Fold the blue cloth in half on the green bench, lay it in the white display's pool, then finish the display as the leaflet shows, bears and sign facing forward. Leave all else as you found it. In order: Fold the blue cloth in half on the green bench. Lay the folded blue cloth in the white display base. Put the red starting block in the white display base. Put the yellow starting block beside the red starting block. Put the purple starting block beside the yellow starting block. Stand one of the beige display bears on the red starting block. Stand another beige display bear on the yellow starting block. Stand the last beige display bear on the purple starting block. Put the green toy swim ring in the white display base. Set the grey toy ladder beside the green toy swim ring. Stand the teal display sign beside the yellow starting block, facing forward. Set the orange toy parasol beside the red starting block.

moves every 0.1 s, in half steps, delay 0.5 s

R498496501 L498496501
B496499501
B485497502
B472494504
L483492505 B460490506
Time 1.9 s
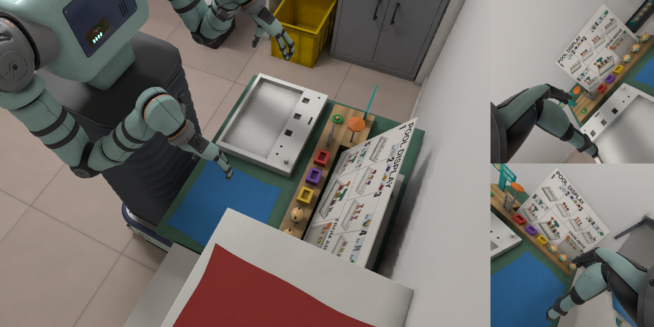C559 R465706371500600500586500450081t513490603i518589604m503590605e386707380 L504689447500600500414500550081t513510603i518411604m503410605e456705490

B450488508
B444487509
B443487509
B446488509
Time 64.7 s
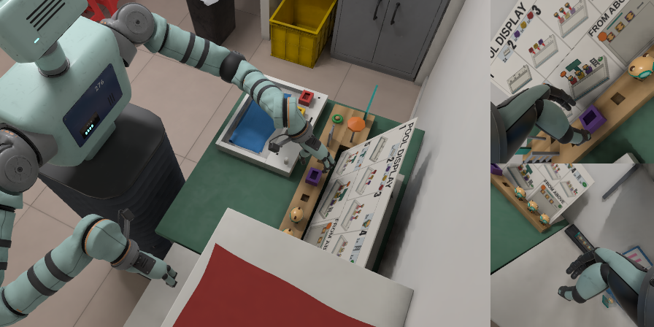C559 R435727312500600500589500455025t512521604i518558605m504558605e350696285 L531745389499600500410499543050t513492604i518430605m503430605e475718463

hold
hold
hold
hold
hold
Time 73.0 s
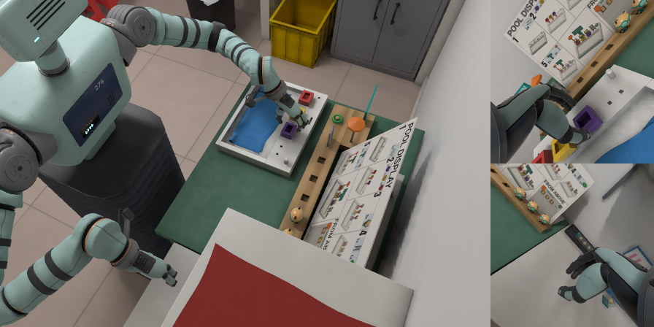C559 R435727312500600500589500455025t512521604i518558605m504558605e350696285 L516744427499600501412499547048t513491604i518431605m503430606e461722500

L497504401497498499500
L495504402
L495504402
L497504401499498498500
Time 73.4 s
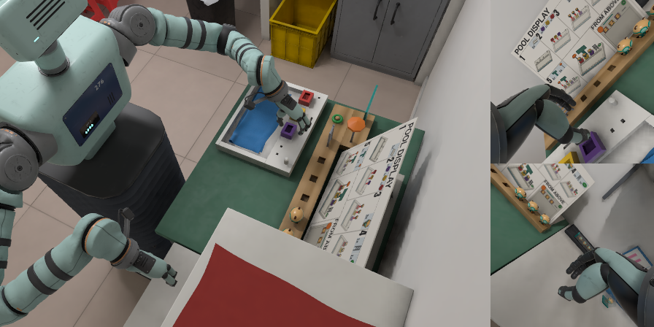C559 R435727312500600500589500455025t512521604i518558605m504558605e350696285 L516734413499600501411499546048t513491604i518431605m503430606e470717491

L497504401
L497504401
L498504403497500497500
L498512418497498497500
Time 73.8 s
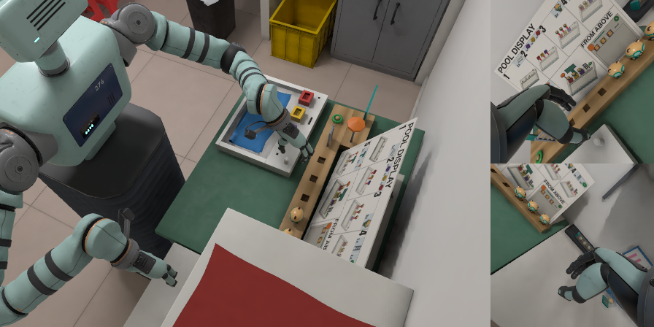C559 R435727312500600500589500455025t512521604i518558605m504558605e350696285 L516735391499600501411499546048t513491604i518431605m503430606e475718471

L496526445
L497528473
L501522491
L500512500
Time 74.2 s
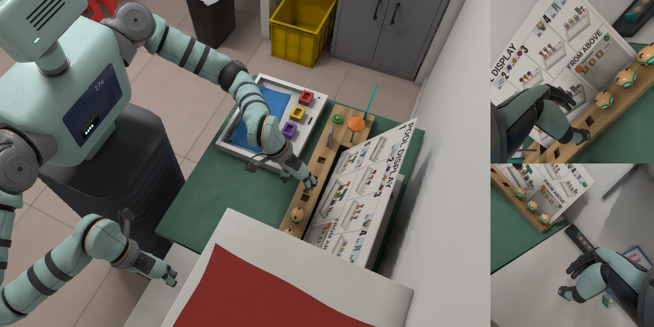C559 R435727312500600500589500455025t512521604i518558605m504558605e350696285 L516737368499600501411499545048t513491604i518431605m503430606e476715450

hold
hold
L499498503
hold
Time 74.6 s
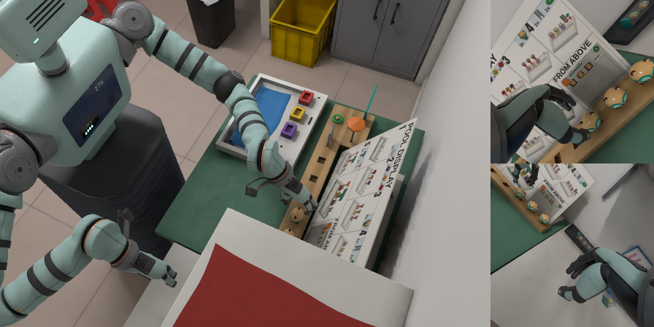C559 R435727312500600500589500455025t512521604i518558605m504558605e350696285 L516742357500600501410500544048t513491604i518431605m503430606e474712438

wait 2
L497508503
L496520502
L497528499
L498530501
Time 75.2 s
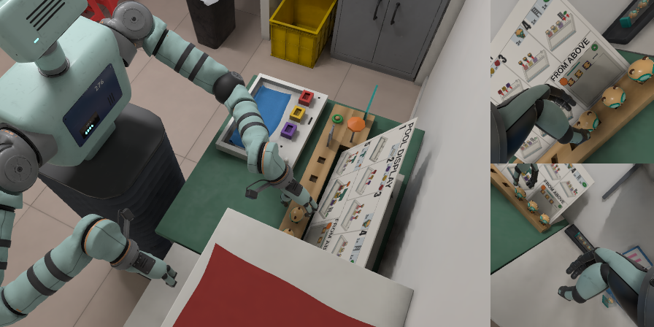C559 R435727312500600500589500455025t512521604i518558605m504558605e350696285 L516743357500600500410500544048t513491604i518431605m503430606e473713438

L499522503
L499512503
L497504503
hold
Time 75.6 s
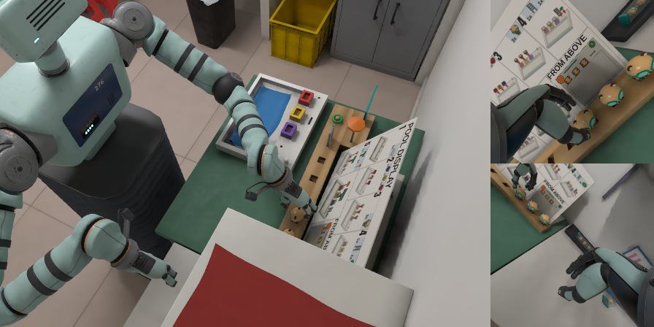C559 R435727312500600500589500455025t512521604i518558605m504558605e350696285 L516746357500600500410500544048t513491604i518431605m503430606e473714438

L499498503
hold
Lt500496500i500503500m500503500
Lt500494500i500505500m500505500
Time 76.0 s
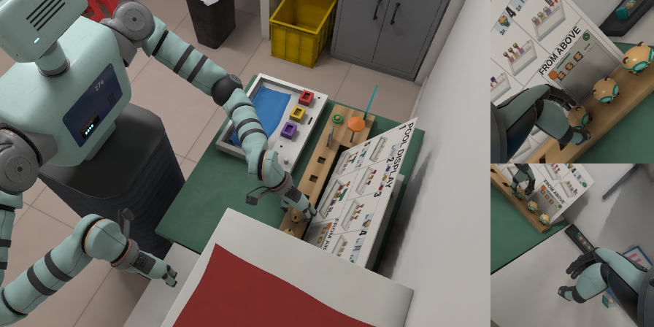C559 R435727312500600500589500455025t512521604i518558605m504558605e350696285 L516752357500600500410500544048t513491604i518431605m503430606e472716438

Lt500494500m500505500
Lt500495500i500505500m500506500
Lt500496500i500505500m500506500
Lt500497500i500505500m500506500
L499496503t500497500i500505500m500506500
Lt500497500i500505500m500506500
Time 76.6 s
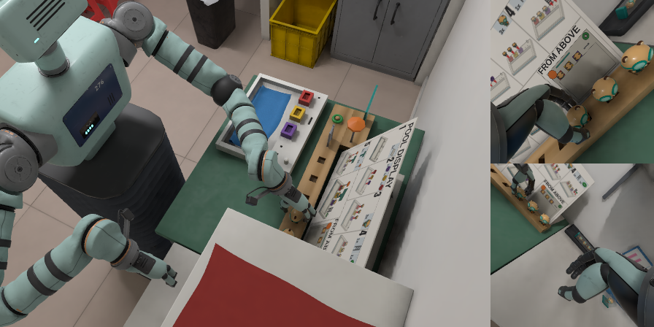C559 R435727312500600500589500455025t512521604i518558605m504558605e350696285 L516752357500600500410500544043t513488604i518433605m503432606e471716438

Lt500501500i500501500m500501499
Lt500496499i500502499m500501499
Lt500491499i500504499m500502499
Lt501488498i499506499m500503499
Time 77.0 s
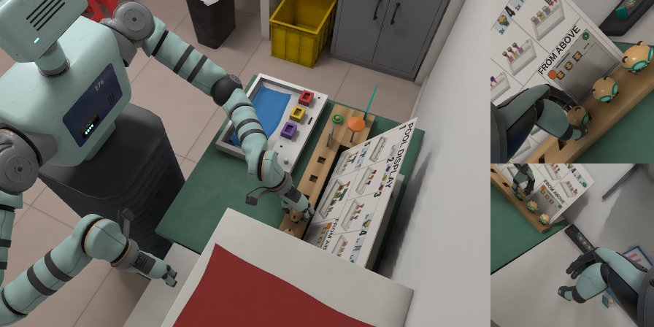C559 R435727312500600500589500455025t512521604i518558605m504558605e350696285 L516752357500600500410500544032t513483604i518439605m503439606e471716438

L499492503m500504499
L500476504t501489498i499507499m500506499
L500460511
L504456540
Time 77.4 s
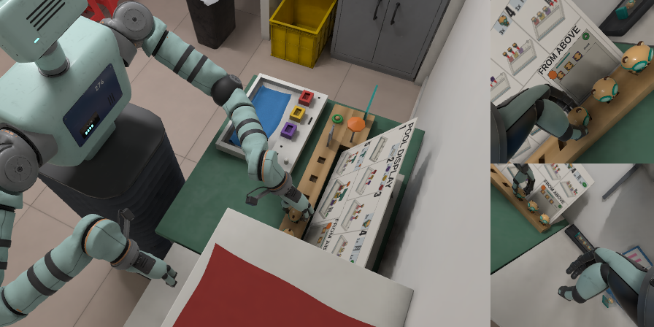C559 R435727312500600500589500455025t512521604i518558605m504558605e350696285 L516752357500600500410500544030t513484605i518441605m503441606e471716438

L510460574t500489498i500507498
L514472594500502500500
L516482600e515508585
L516488600
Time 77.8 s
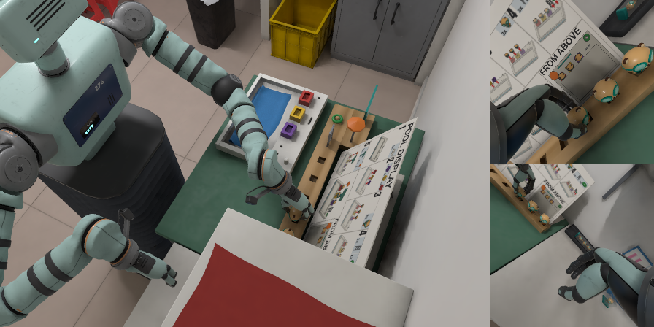C559 R435727312500600500589500455025t512521604i518558605m504558605e350696285 L516750357500600500410500544028t513482604i517441605m503441605e472715438

L515490600
L515488600
L515488600501502502500
L515488600
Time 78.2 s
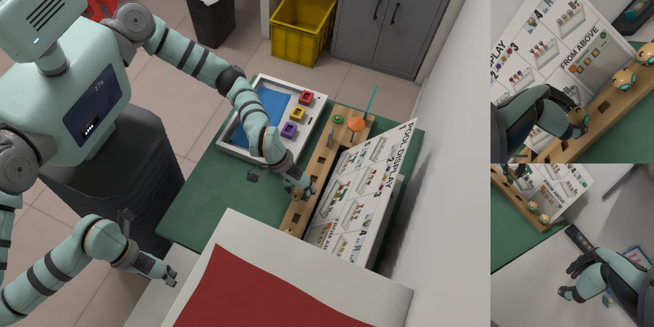C559 R435727312500600500589500455025t512521604i518558605m504558605e350696285 L518742370501600500410501544028t513482604i517442605m503442606e474717450

L515488602
L517488601
L516488600
L514488598
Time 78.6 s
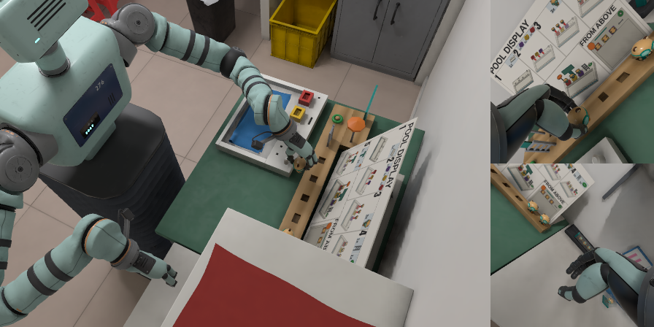C559 R435727312500600500589500455025t512521604i518558605m504558605e350696285 L521740392501600500411501545028t513482604i517442605m503442606e475719470

L514488598502502499500
L514488598
L514488598
L516490598501500502500e466482554
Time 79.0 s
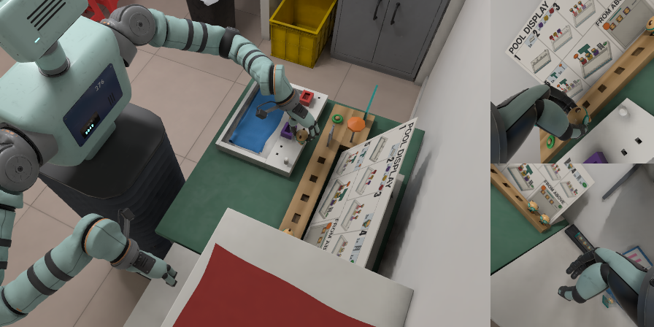C559 R435727312500600500589500455025t512521604i518558605m504558605e350696285 L525738414500600499411501546028t513482604i517442605m503442606e472716489

L514494594
L510506574
L506518550500500500500
L502520525
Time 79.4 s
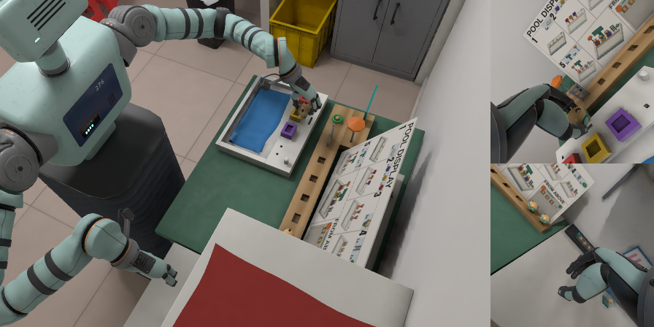C559 R435727312500600500589500455025t512521604i518558605m504558605e350696285 L528736436501600500411501547028t513482604i517442605m503442606e465711505

L499516509
L498506501502500499500
hold
hold
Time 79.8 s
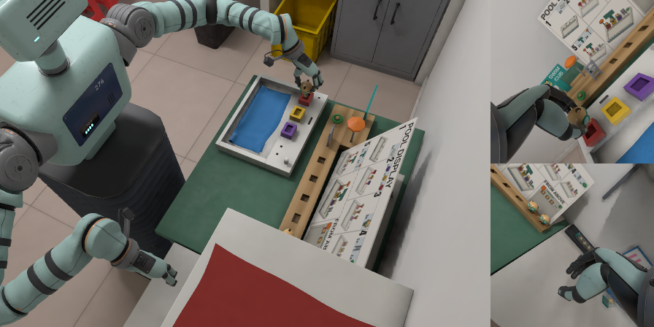C559 R435727312500600500589500455025t512521604i518558605m504558605e350696285 L531736455500600500412500547028t513482604i517442605m503442606e458708516

hold
Lt499489498i500506499
hold
hold
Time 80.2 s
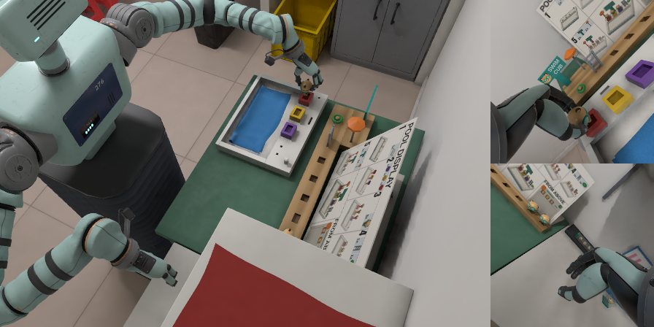C559 R435727312500600500589500455025t512521604i518558605m504558605e350696285 L532740459500600500412500547028t513482604i517442605m503442606e456709517

hold
hold
L497496499
hold
hold
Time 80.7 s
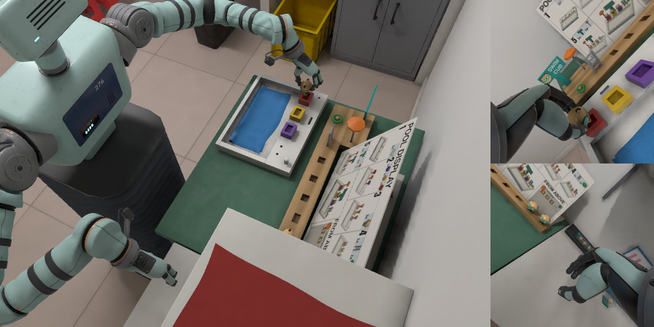C559 R435727312500600500589500455025t512521604i518558605m504558605e350696285 L532739459500600500412500547028t513482604i518442605m503442606e456709517

L500502496503500503500
L503506492508502508500
L501508493
L499510498503500501500
L498512501
L498512501
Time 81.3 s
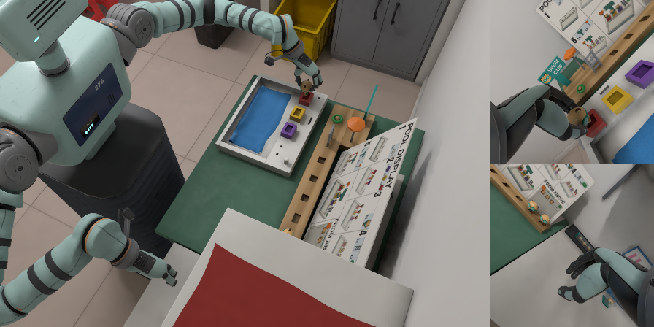C559 R435727312500600500589500455025t512521604i518558605m504558605e350696285 L532739459500600500412500547028t512482604i518442605m503442606e456709517

hold
hold
Lt501488498m501505498
hold
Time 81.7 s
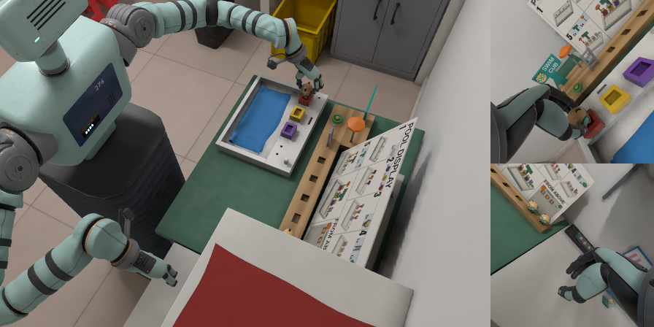C559 R435727312500600500589500455025t512521604i518558605m504558605e350696285 L532742457497600504412495547028t512482604i518442605m503442606e458709515

hold
Lt500494499i500503499m500503499
Lt499500500i499500500m499500500
Lt500501500i500499500m499499500
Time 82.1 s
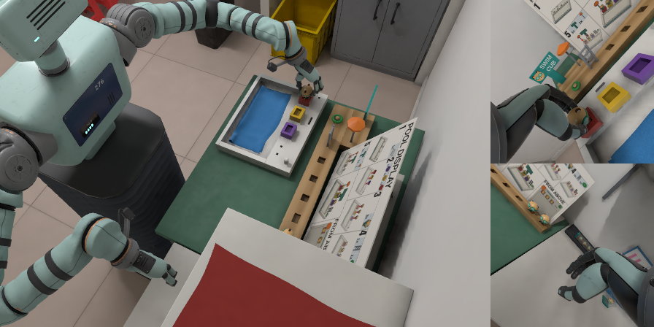C559 R435727312500600500589500455025t512521604i518558605m504558605e350696285 L532744457497600504412495547028t512482604i518442605m503442606e458710515

Lt500502500i500498500m500498500
Lt500502500i500498500m500498500
Lt500503500i500497500m500497500
Lt500507500i500492500m500491500
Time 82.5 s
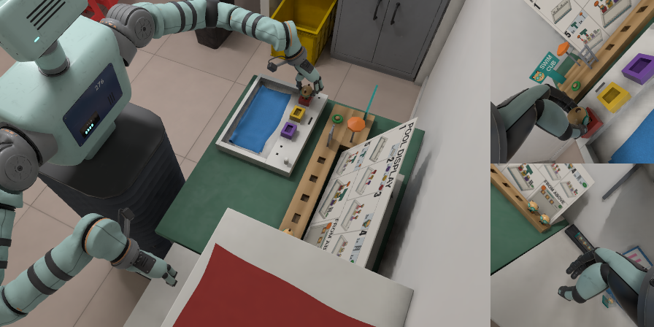C559 R435727312500600500589500455025t512521604i518558605m504558605e350696285 L532744457497600504412495547028t512482605i518442605m504442606e458710515

Lt501506500i500491500m500491500
Li500493500
hold
hold
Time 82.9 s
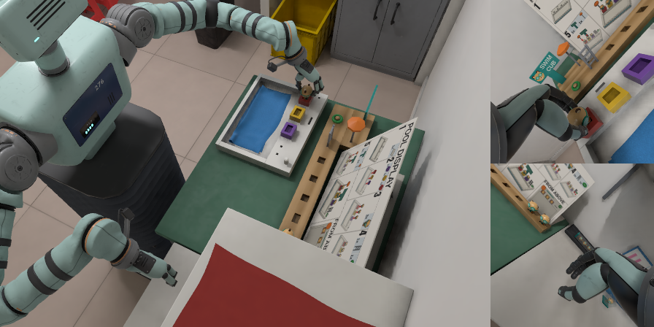C559 R435727312500600500589500455025t512521604i518558605m504558605e350696285 L532744457497600504412495547032t512485605i518440605m503440606e458710514

hold
L498486501m501500499
L498464501
L497436497
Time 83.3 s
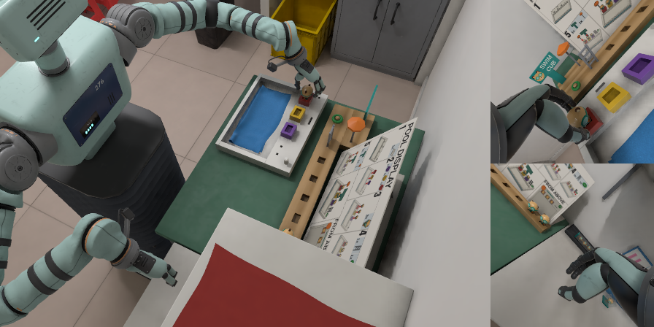C559 R435727312500600500589500455025t512521604i518558605m504558605e350696285 L532744457497600504412495547047t512491605i517431605m503431606e458710515

L495412493
L493420473e527466491
L486450441e533488471
L481480415497498499500e536504456
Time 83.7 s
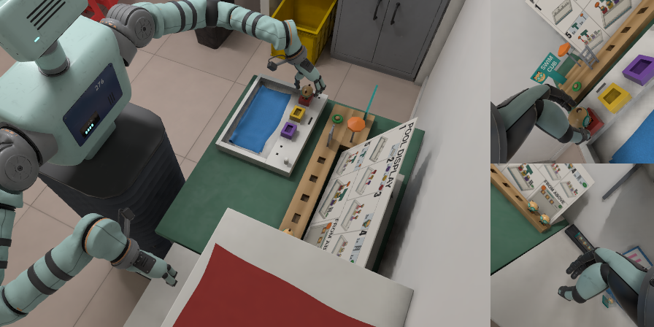C559 R435727312500600500589500455025t512521604i518558605m504558605e350696285 L532742457497600504412495547048t513491605i518430605m503430605e458709515

L478498403e536516447
L477506401e537522439
L475508402e534522433
L475506402497500499500e530522428
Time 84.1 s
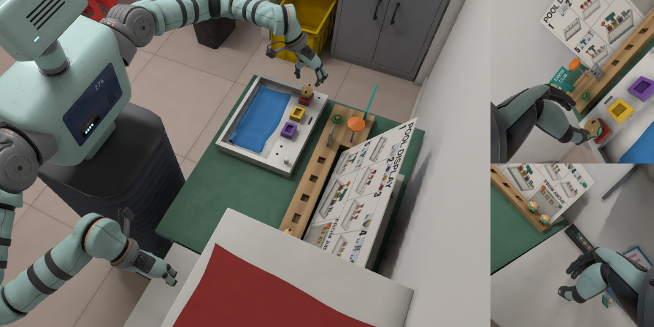C559 R435727312500600500589500455025t512521604i518558605m504558605e350696285 L531727453497600504412495547048t513491605i517430605m504430605e462701515

L475508402
L475510402
L477508401497498499500
L477508401
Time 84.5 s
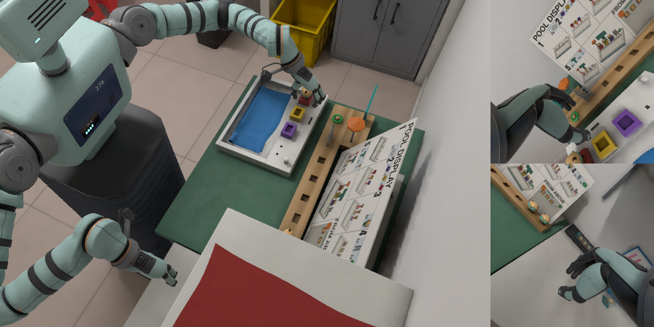C559 R435727312500600500589500455025t512521604i518558605m504558605e351696285 L527727431497600503411496546048t513491605i517430605m504430605e471704504

L478508403
L476508404497500497500
L476508404
L476508404
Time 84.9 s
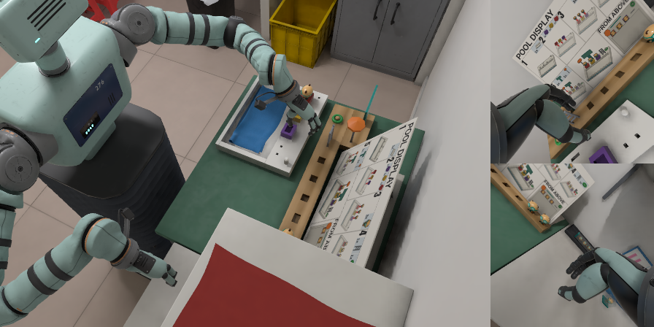C559 R435727312500600500589500455025t512521604i518558605m504558605e350696285 L522730409497600503411496546048t513491605i517430605m504430605e477708487

L476508404
L478508403497498499500
L478508403497498497500
L476510404
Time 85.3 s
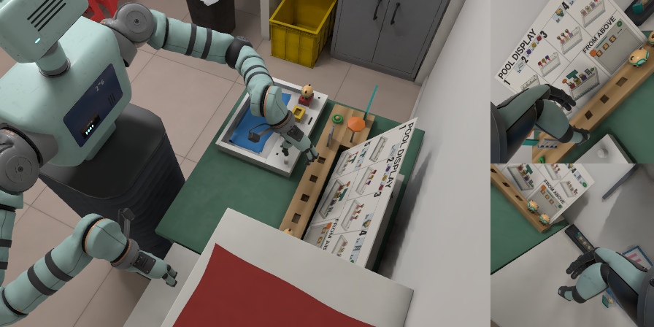C559 R435727312500600500589500455025t512521604i518558605m504558605e350696285 L518732390498600502411497545048t513491605i517430605m504430605e480710468

L477510405
L482516418
L487528445497500497500
L493530473
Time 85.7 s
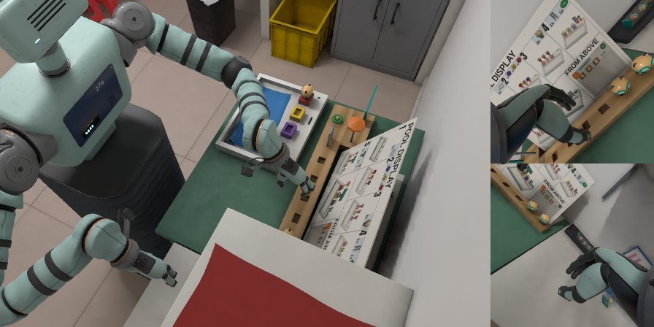C559 R435727312500600500589500455025t512521604i518558605m504558605e350696285 L513735364499600501410498544048t513491605i517430605m504430605e479709448

L497522493
L501512502
hold
hold
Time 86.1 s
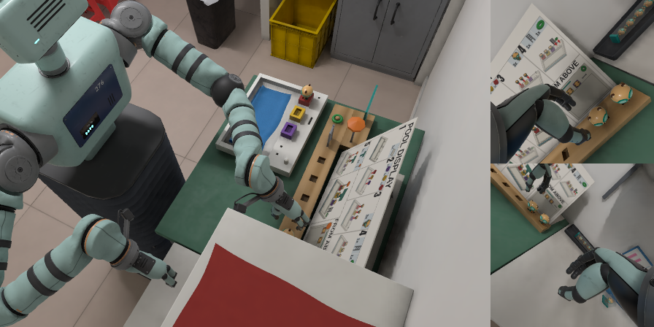C559 R435727311500600500589500455025t512521604i518558605m504558605e350696285 L509738344500600501410499544048t513491605i517430605m504430605e473705429

hold
hold
hold
hold
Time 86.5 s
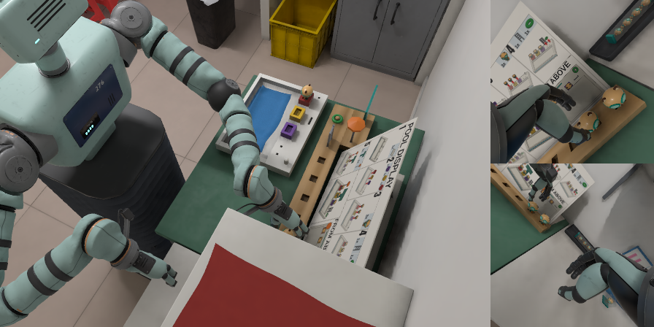C559 R435727312500600500589500455025t512521604i518558605m504558605e351696285 L509743342500600500410500544048t513491605i517430605m504430605e471706425

hold
L499498507
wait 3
L497508503
L496520502
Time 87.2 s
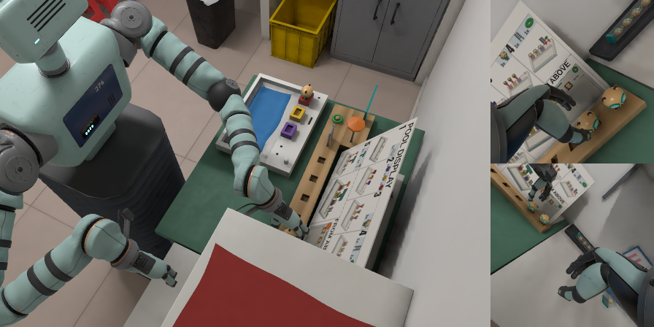C559 R435727312500600500589500455025t512521604i518558605m504558605e350696285 L509743342500600500410500544048t513491605i517430605m504430605e471706425

L496526502
L497528503
L499522503
L500512504
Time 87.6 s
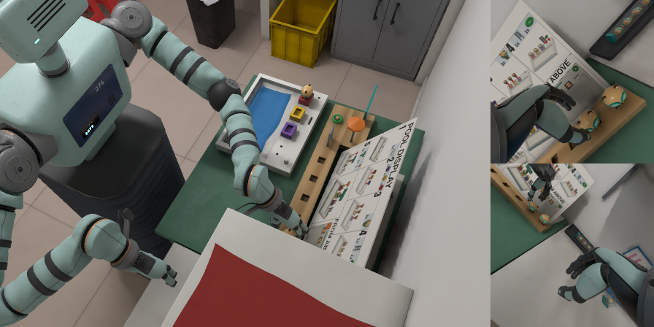C559 R435727312500600500589500455025t512521604i518558605m504558605e350696285 L509744342500600500410500544048t513491605i517430605m504430605e471707426

L500504504
hold
hold
Lt500498500i500503500m500503500
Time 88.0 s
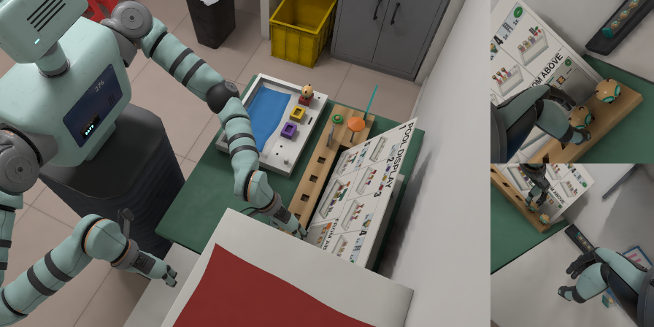C559 R435727312500600500589500455025t512521604i518558605m504558605e350696285 L508750342500600500410500544048t513491605i517430605m504430605e470709426

Lt500495500i500505500m500505500
hold
Lt500495500i500505500m500505500
Lt500496500i500505500m500505500
Lt500496500i500505500
Lt500496500i500505500m500505500
